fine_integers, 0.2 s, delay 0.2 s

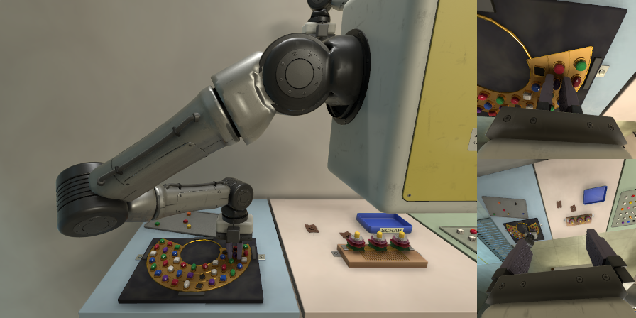R 525 46 569, 0 0 -100, 0 -100 0, 94. L 260 312 34, 0 0 -100, -11 -99 0, 15. Camera -340 317 456, 97 -2 -25, -2 -100 1
52519,4559,56896,-31415,1,-2,9400,26007,31210,3439,31354,-1764,29,1455

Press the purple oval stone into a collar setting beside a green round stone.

52519,4562,56903,-31414,-1,-3,9400,25987,31192,4547,31352,-1760,49,1456
